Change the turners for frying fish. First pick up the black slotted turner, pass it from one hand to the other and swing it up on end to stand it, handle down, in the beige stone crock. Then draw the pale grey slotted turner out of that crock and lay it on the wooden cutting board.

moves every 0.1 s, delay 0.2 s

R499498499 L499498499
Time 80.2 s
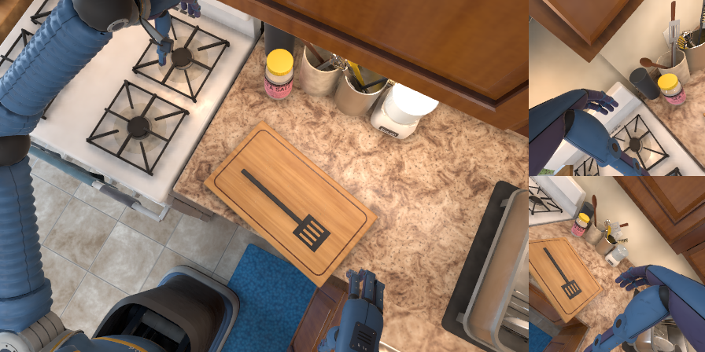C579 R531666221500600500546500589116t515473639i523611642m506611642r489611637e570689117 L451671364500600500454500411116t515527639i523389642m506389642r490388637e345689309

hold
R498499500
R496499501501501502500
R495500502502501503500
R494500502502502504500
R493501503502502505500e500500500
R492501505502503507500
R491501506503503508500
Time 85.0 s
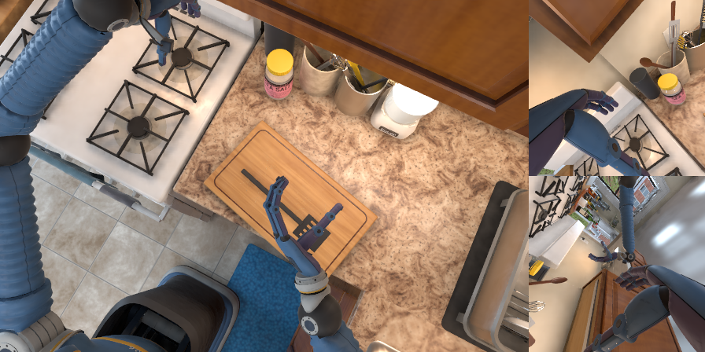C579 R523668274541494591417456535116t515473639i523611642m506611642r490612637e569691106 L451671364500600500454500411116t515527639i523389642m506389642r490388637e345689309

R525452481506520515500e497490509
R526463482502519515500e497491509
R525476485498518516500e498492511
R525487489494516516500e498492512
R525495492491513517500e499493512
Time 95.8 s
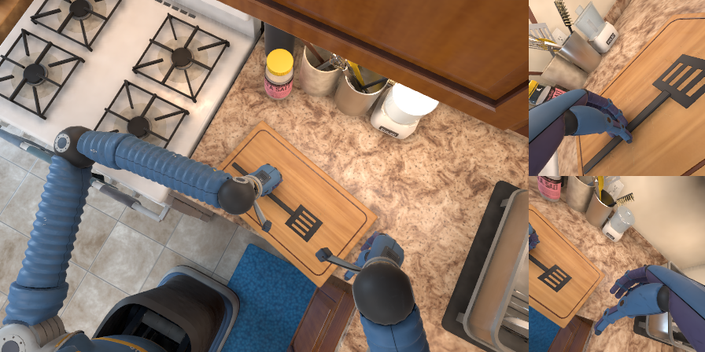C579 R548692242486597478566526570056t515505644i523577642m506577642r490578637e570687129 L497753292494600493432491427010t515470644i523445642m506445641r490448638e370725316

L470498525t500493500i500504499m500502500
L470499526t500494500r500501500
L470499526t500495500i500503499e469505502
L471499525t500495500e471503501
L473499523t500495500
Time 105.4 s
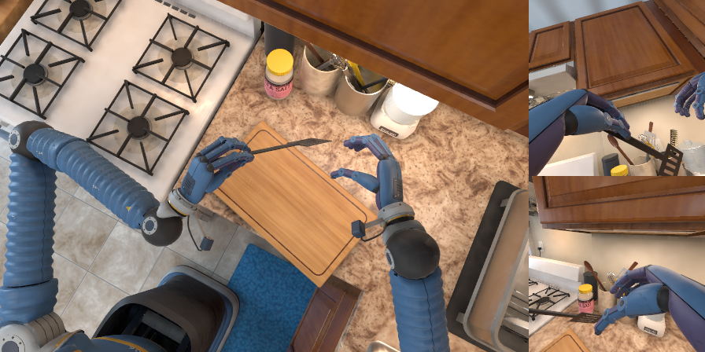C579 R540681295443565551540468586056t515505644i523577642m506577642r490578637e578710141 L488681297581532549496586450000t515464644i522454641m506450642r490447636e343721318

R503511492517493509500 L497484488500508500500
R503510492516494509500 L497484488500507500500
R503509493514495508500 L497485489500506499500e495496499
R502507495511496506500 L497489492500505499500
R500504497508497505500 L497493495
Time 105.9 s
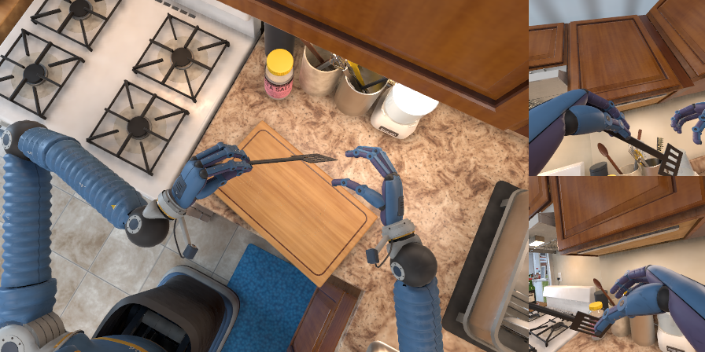C579 R542686291429538559538450578056t515505644i523577642m506577642r490578637e582728131 L488673290587532537489586451000t515464644i522454641m506450642r490447636e340719318

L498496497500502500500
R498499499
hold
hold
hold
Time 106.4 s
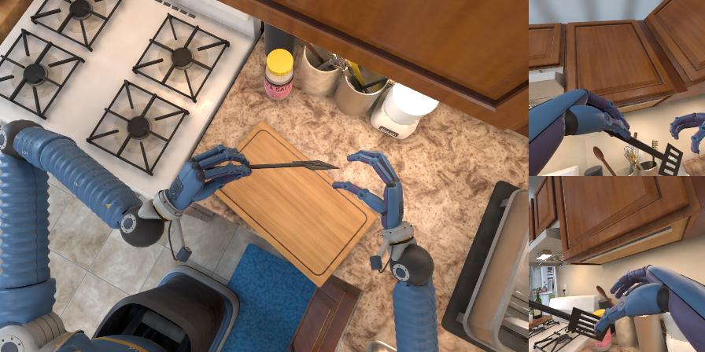C579 R543687290425528560538445574056t515505644i523577642m506577642r490578637e582737130 L488671288588532534487586451000t515464644i522454641m506450642r490447636e338718318

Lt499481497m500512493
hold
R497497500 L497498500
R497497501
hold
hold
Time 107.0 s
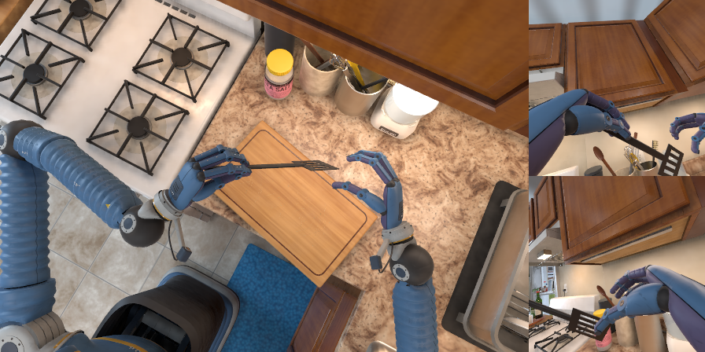C579 R542687290425528560538445574056t515505644i523577642m506577642r490578637e582737131 L487671288588532534487586451000t515465643i522455641m506450642r490447636e338718318

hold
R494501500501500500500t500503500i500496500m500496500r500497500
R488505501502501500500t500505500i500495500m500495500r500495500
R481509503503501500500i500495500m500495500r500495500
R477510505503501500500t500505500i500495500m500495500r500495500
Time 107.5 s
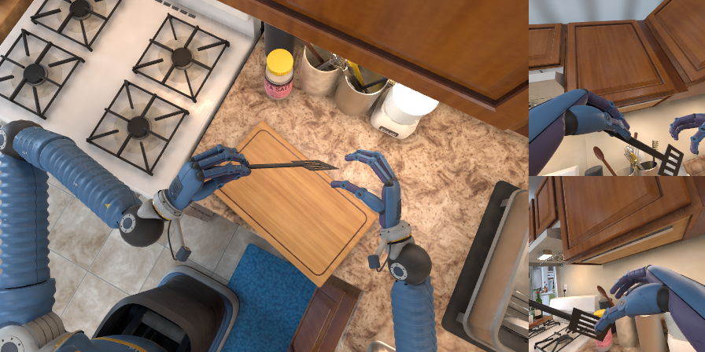C579 R540689291425527561539444573050t515509644i523573642m506574642r490575637e582738131 L487671288588532534487586451000t515465643i522455641m506450642r490447636e338718318

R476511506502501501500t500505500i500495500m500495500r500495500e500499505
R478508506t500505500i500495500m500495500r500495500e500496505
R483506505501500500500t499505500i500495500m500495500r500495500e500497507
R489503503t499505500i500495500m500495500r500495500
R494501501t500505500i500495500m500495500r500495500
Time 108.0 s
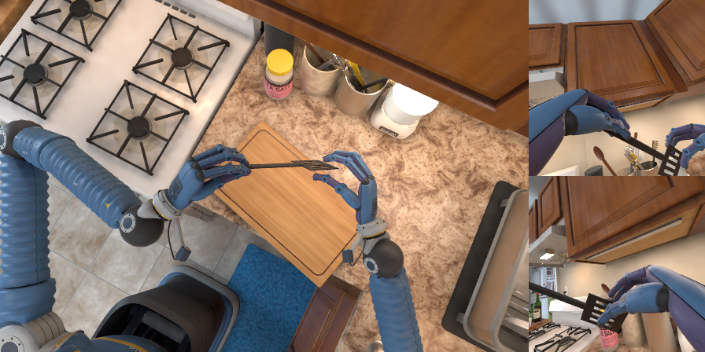C579 R530694294426525563540441570033t515518644i523566642m506566642r490567637e582736132 L487671288589532534487586451000t515465643i522455641m506450642r490447636e338718318

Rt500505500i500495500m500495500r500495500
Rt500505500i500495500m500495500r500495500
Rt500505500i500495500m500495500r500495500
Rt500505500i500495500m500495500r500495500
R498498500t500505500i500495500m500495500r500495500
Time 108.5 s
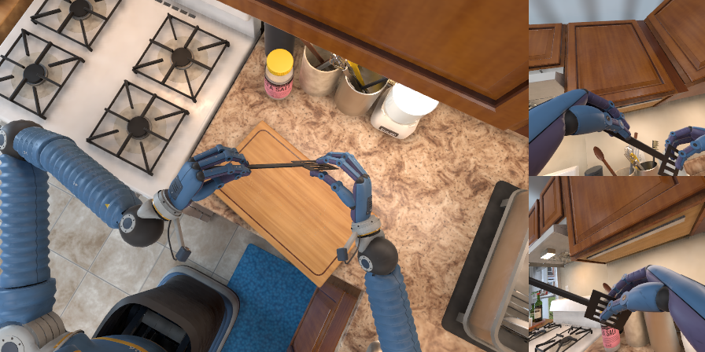C579 R529695294426525563540441570019t515525644i523558642m506559642r490560637e582736132 L487671288588532534487586451000t515465643i522455641m506450642r490447636e338718318

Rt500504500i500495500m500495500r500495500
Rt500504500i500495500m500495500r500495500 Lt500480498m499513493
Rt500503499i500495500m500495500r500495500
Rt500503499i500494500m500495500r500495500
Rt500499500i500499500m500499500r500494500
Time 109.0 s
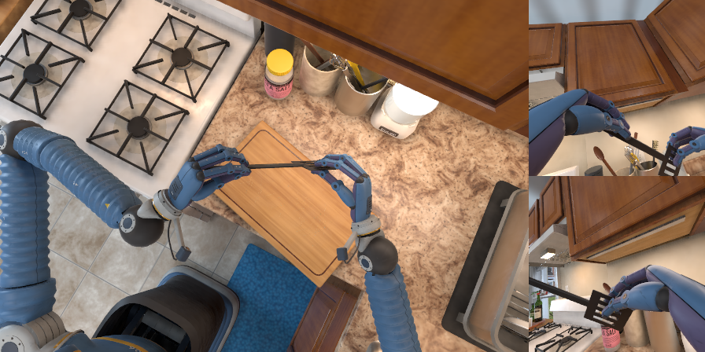C579 R529695294426525563540441570004t515531644i523550643m506551642r490552638e582736132 L487671288588532534487586451000t515465644i522455641m506450642r490447636e338718318

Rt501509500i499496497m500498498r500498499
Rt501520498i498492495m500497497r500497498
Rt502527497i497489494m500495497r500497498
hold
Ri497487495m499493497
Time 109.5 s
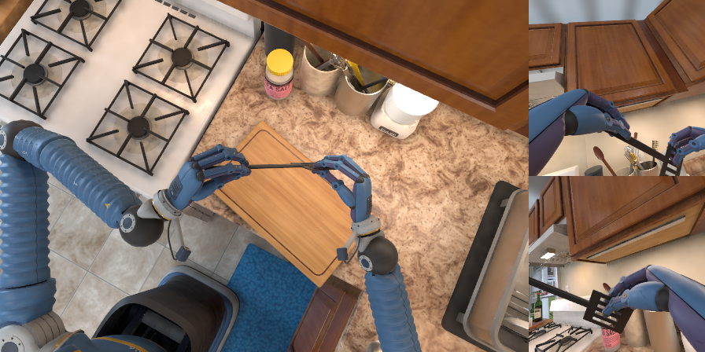C579 R529695294426525563540441570000t515533644i523548642m506548642r489549638e582736132 L487671288589532533487586451000t515464644i522455641m505450642r490447636e338718318

Ri498487494
Rm499492496
Rr501495498
Lt500490499i499504498m500507496
Lt500499500i500501500m500501500
L497498499t500501500i500499500m500499500r500499500
hold
L497498499t500501500i500499499m500499499r500498500
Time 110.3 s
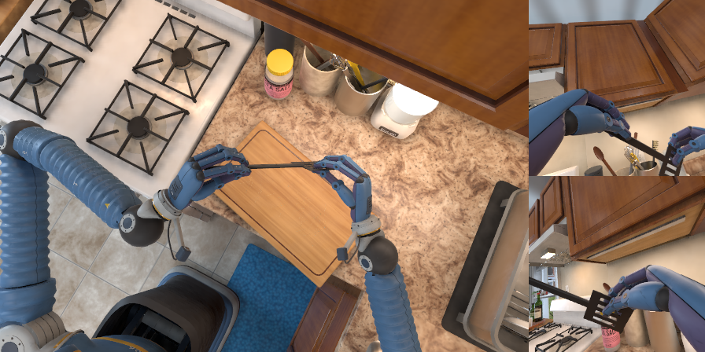C579 R529695294426525563540441570000t514533644i524548642m505548642r490549638e582736132 L487671288589532533487586451000t515465644i522454641m505449643r490447636e338718318

L497497499i500499499m500499499r500498500
L496497499t500504500i500495500m500495499r500495500
Lt500509500i500490501m500491499r500491501
Rt503525496m500494497r500495497 L495497499t500512501i500487502m500490500r500488501
L492494498t499513500i500486501m500490500r500488501
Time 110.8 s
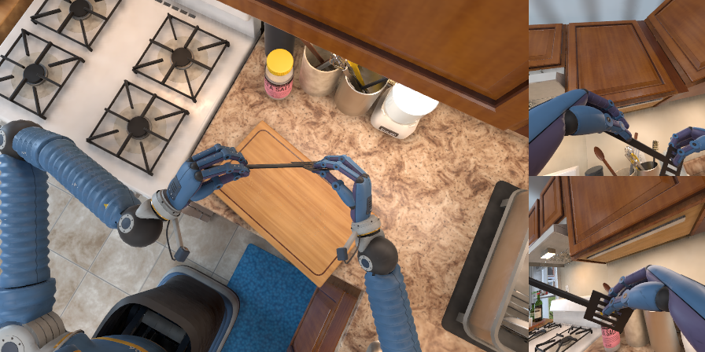C579 R529695294426525563540441570000t515533644i524548642m505548642r490549638e582736132 L486671288589532534487586451007t515469644i523450640m505445642r490442636e337718318

L486490497t499512500i500487501m501491501r500488500
L479486495t500512499i500488500m501490500r500489500e483495498
Rr500497498 L473483495t500512499i500489500m500490500r500489500e477491495
L468480494t500512499i500489500m500489500r500489500
L463479495t500511498i500489500m500489500r500489500
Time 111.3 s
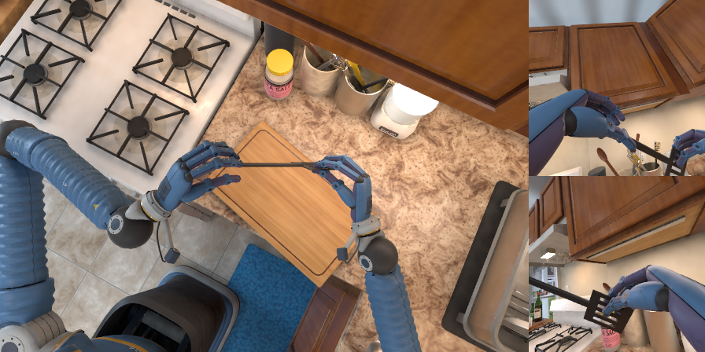C579 R529695294426525563540441570000t515533644i524548642m505548642r490548637e582736132 L480667286589532534487586451045t515489644i523428642m506428642r490423637e330715317

L460479497500499501500m500493500r500494500e465492492
R497497501500500498500 L458483501499498503500r500498500e461490489
R496495501500500496500 L458490505497497507500r500502500e458491488
R494494503501501492500 L458499512496495511500e458492486
R491491505502501487500 L460504517495494513500t500501500r500503500e460492485
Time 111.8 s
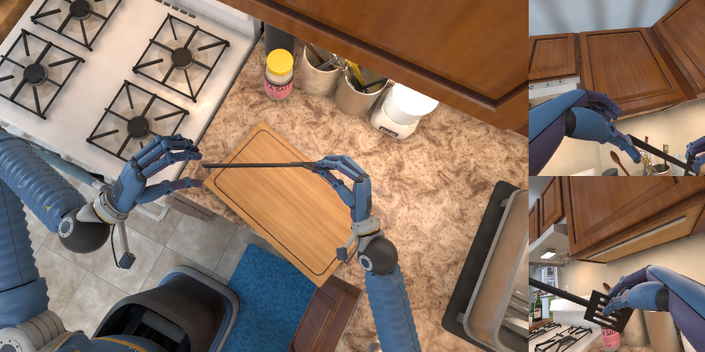C579 R529695295426525563539441570000t515533644i524548642m505548642r489549637e582735132 L463658286587534535487586451069t515500643i523416642m506416642r490411637e316710313

R488490506502502484500 L461510520494493515500e463496486
R488488507502502482500 L462512521494492516500e468494485
R488488507502502481500 L462512521494492517500
R488488507502502481500 L462511521494492517500
R488488507502502482500 L463511521494492517500
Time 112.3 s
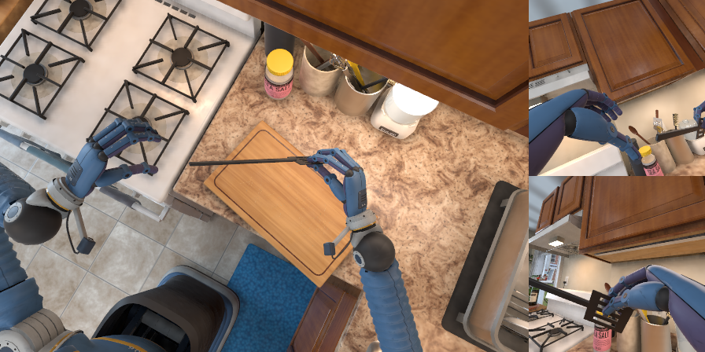C579 R525692298436540565526431568000t515533644i524548642m505548642r489549637e582727136 L441663296573556540473576441070t515501643i523416642m506416642r490415637e295706306

R487488507502502482500e495479514 L463512522494492517500e480497489
R488489507502502481500e495479513 L463512521494493516500
R487488506502502481500e495481513 L463512521494492516500
R487490506502502481500e494482516 L465513521494492516500
R487490507502502481500e494482515 L468512520494493516500
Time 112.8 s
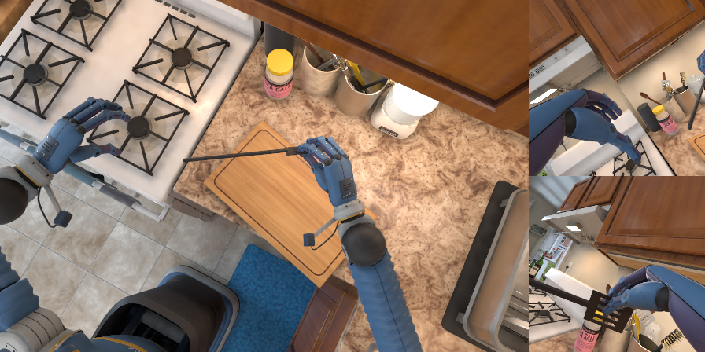C579 R520688303455557568503424565000t515533644i524548642m505548642r489549637e579716142 L420672308547579541462559429070t515501643i523416642m506416642r490415637e282705299

R488490507503501481500e493481515 L473509516495494513500
R488489506503501482500e493482514 L481505511497495509500
R488489506502502482500 L489502505499497506500
R487490506502502481500 L496500501
R487491506502502481500
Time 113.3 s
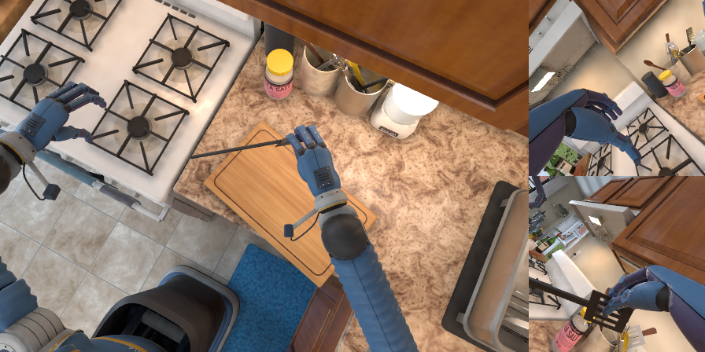C579 R514684307479566572478425563000t515533644i524548642m505548642r489549637e576706148 L403679318522590537458543420070t515501643i523416642m506416642r490415637e277705296

R488491506502502482500
R488490507503502481500i496487493
R487491507503502481500e490481514
R487491506502502481500
R487491506502502482500
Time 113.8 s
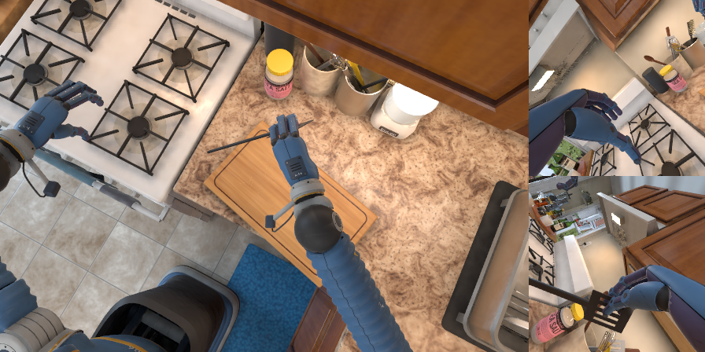C579 R509680312505567574456435562000t515533644i524548642m505548642r489549637e572697155 L402680319519591537458541419070t515501643i523416642m506416642r490415637e277704296

R488492506502502482500
R488493507502502481500
R488492507502502481500 L501498498
R488492507502501481500e486481514
R488492506503501481500e486481512
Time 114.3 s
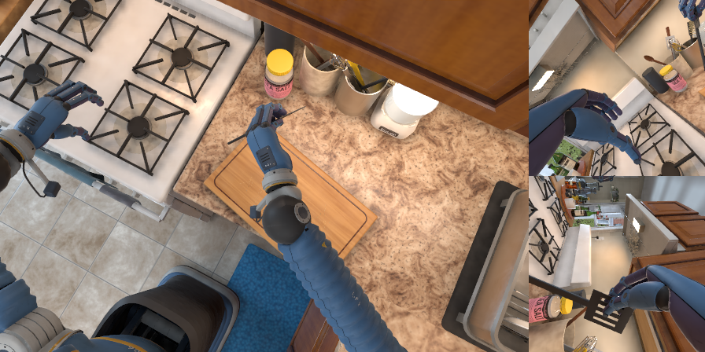C579 R503676317532557576437454562000t515534644i523548642m505548642r489549637e565685164 L402680319519591537458541419070t515501643i523416642m506416642r490415637e277704296

R488492506503502482500
R488493507502502482500
R489493507502502481500
R489493507502502481500
R489493506502502481500
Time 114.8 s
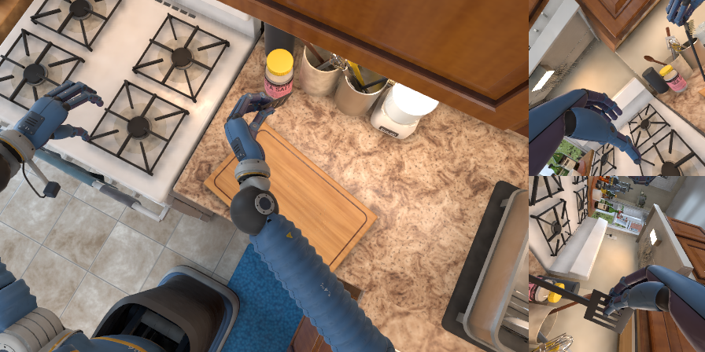C579 R498672322549542576427473562000t515534644i523548642m505548642r489549637e559677168 L402679319519591537458541419070t515501643i523416642m506416642r490415637e277704296

R489493506503502482500e484485513
R489494507503502482500
R489493507502502481500
R490493507502502481500
R490493508502502481500
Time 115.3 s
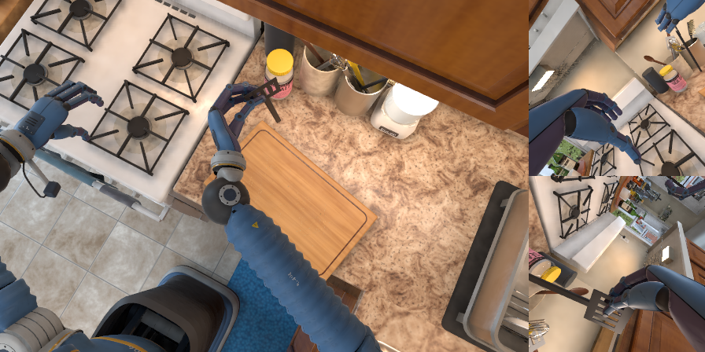C579 R493668326563520575424497564000t515534644i523548642m505548642r489549637e552669174 L402680319519591537458541419070t515501643i523416642m506416642r490415637e277704296

R490494511502502482500
R488495517501502484500e477486521
R487497525500503486500
R488497527499503488500
R491499523499503492500
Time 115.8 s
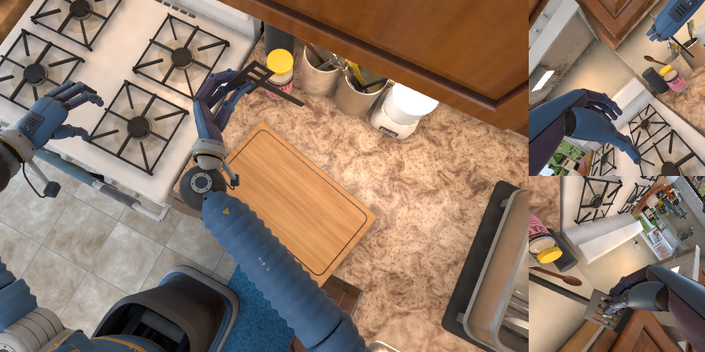C579 R488665333568496573429520567000t515534644i523548642m505548642r489549637e542662181 L402679319519591537458541419070t515501643i523416642m506416642r490415637e277704296

R495498513499502496500
R499497504
hold
hold
hold
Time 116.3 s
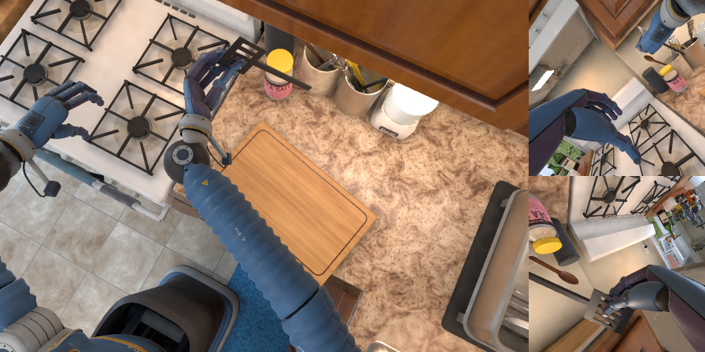C579 R484664343570489570435530570000t515534644i523549642m505548642r489548637e533658190 L402679319519591537458541419070t515501643i523416642m506416642r490415637e278704296

hold
hold
R501498497 L501498498
R503498497 L503498497
Rt502524496i497485493r500498499
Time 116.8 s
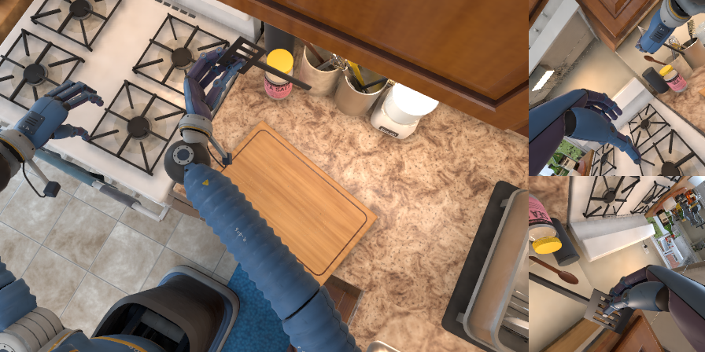C579 R484664343570489571435530569000t515534644i523549642m505548642r489548637e533658190 L402680319519591537458541419070t515501643i523416642m506416642r490415637e277704296

hold
hold
R500498498
hold
R501498502
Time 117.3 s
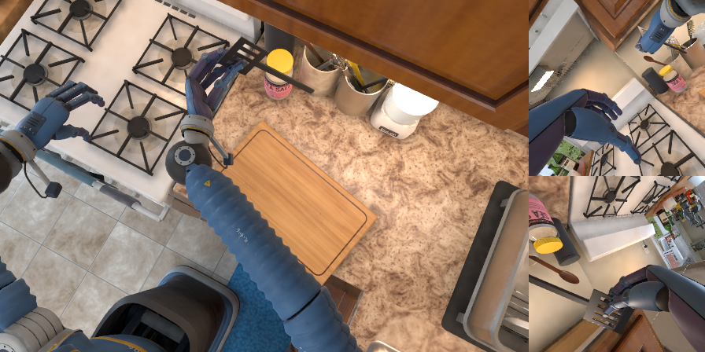C579 R484664343570489571435530570000t515534644i524548642m505548642r489549637e534658190 L402680319519591537458541419070t515501643i523416642m506416642r490415637e278704296

R501498508
R501499519500501499500e486501518
R502499529499501498500
R503499535498501498500
R505498536497502500500
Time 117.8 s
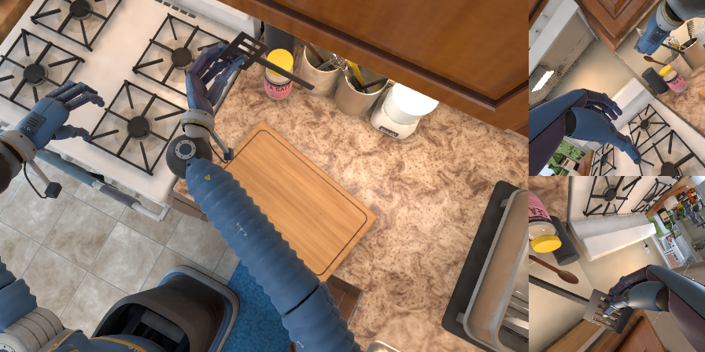C579 R485664349570489570436531570000t515534644i524548642m505548642r489549637e529658196 L403680319519591537458541419070t515501643i523416642m506416642r490415637e278704296

R507497535497502500500e477505530
R509498534497502501500e477505528
R512500530496501502500
R516504524496501503500
R522507516497500506500
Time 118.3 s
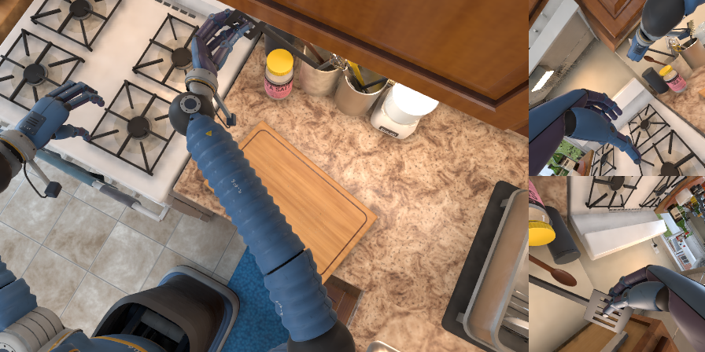C579 R488664367573492568438535570000t515534644i524548642m505548642r489549637e521660206 L402679319519591537458541419070t515501643i523416642m506416642r490415637e278704296

R528511509497499508500
R533512502498498509500e516516502
R534514498499498510500e519516498
R533515496499498510500
R531520496499498509500
